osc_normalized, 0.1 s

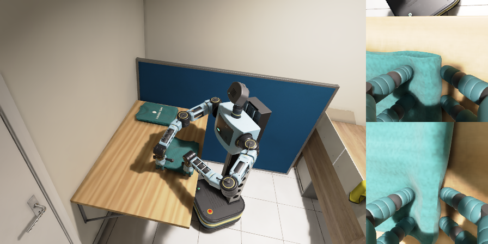R 536 -51 21, -14 -25 -96, 49 82 -28, 26, tips 19 -21 131, 19 21 131, -19 21 131, -19 -22 131. L 372 54 21, -15 -24 -96, 50 82 -29, 27, tips 19 21 131, 19 -22 131, -19 -22 131, -19 23 131. Base. Camera 845 945 1259, -32 -72 -62, -94 35 8

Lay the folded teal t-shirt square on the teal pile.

[-0.004, -0.006, 0.005, -0.018, 0.010, 0.001, 0.69, 0.000, 0.008, 0.000, 0.000, -0.009, 0.000, 0.000, -0.009, 0.000, 0.000, 0.008, 0.000, -0.005, -0.006, 0.000, -0.024, 0.002, 0.013, 0.68, 0.000, -0.008, 0.000, 0.000, 0.007, 0.000, 0.000, 0.008, 0.000, 0.000, -0.007, 0.000, 0.000, 0.000, 0.000]
